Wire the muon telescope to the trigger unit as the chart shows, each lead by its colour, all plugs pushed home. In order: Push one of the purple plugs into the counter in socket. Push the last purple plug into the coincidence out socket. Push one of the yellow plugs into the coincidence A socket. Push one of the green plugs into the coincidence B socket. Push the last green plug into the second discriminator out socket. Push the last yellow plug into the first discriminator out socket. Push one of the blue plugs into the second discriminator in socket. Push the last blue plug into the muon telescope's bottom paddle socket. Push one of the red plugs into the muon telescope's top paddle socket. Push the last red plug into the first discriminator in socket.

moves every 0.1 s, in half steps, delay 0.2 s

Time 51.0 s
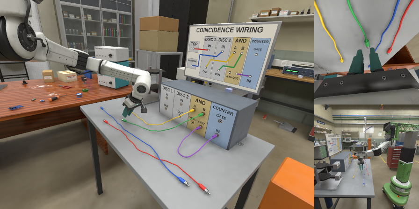C523 R456603457457586529443500418020e403527446

hold
hold
R495518502
R488538503500498500500
R488544503
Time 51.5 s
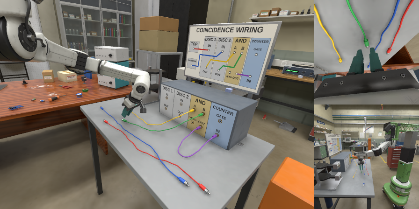C523 R456604457457586529443500418020e402528446

R492536503
R497522501
hold
hold
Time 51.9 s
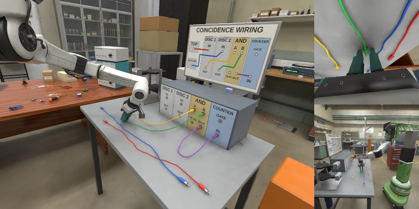C523 R454612458457586529444500417020e402533445

R500500500500500500480
hold
hold
hold
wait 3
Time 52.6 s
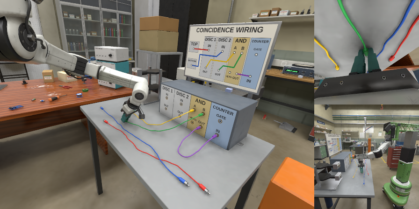C523 R454612458457586529444500417011e402533445

hold
R507480499500506500500e507482505
R515460500500512500500
R525452502500524500500
R529460504500534500500
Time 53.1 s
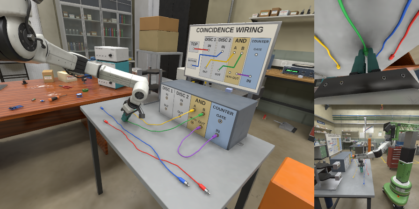C523 R456608458458586531440500420011e402529446

R533464503500538500500
R536470502500540500500e511464509
R542476503500540500500
R544482504500540500500
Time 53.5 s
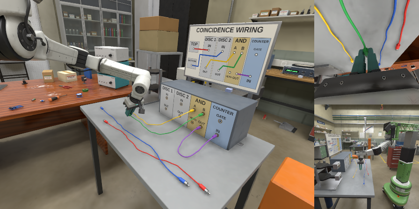C523 R463600459468586541421500438011e404523448

R544488504500540500500
R544492504500540500500
R547494502500540500500e516480503
R547496502500540500500e516480503
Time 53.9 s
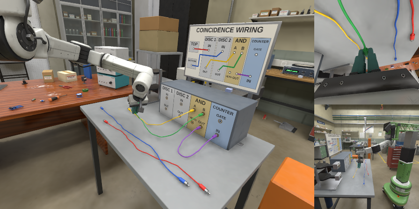C523 R472598459481586548407500464011e407518448

R545496502500540500500e510484502
R544498499500540500500e508488501
R546496500501540498500e508486501
R546498500501540498500e504488502
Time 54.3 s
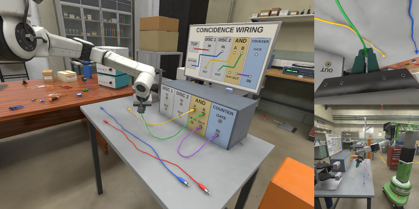C523 R482597460495585552400499492011e410515449

R546498498500538500500e508488501
R545498497500538500500
R545500495500540500500
R545500495500540500500
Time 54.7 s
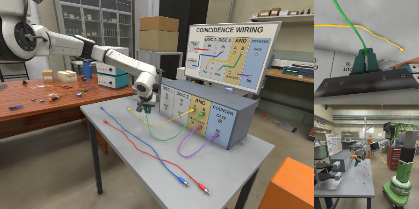C523 R492597460510585551402500521011e412513449

R548500494500540500500
R546500494498540499500e506490501
R547502492498540499500e511488500
R547504492501540498500
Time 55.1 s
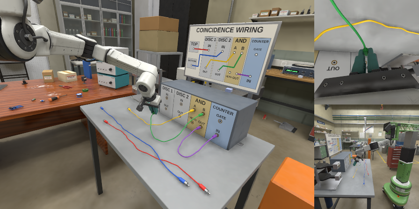C523 R501597458525586545413500548011e414511449

R549506488501540498500
R547504487500538500500
R543506486500528500500
R538506488500518500500
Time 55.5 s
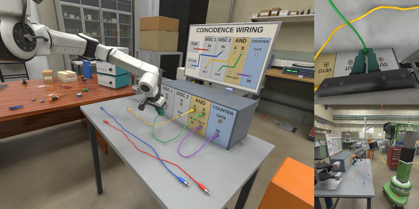C523 R512598456537585537430500571011e417511449

R523504492500510500500e519500497
hold
hold
hold
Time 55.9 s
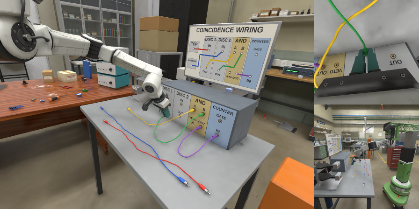C523 R517599455540585533437499577011e420511448

R523504492498500499500
R546506489
R559508490
R555506499e552510485
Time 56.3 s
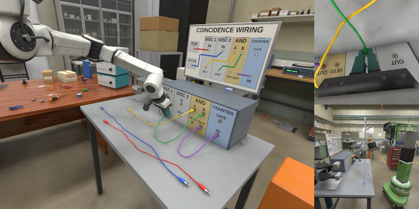C523 R521600453540586532437500577011e424513447

R543504505e538508488
R529500512e523504492
R519500517501500498500e518504494
R517498516503500497500
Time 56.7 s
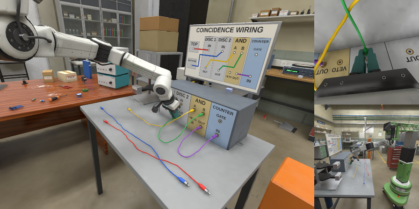C523 R530601455540586533437500577011e433515445

R518500514504500495500
R521500518
R521500518
hold
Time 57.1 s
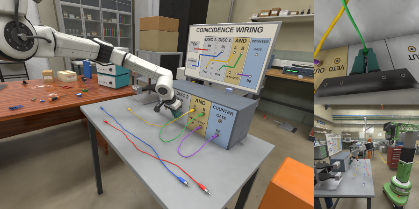C523 R533601456541585533436500577011e434516444

hold
R509500508
R507500505502500496500
R502498501501500498500
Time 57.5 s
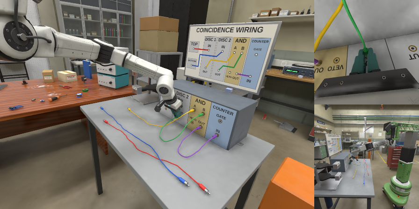C523 R533601456540585533436500577011e434516444

R499498497500500500500
R499498497
R499498497
hold
hold
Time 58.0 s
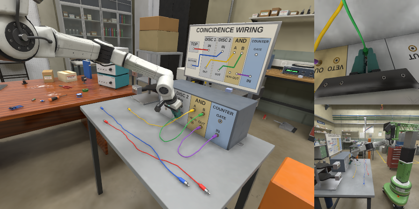C523 R533601456540585533436500577011e434516444

R499498497498500499510
R499498497498500499508
hold
hold
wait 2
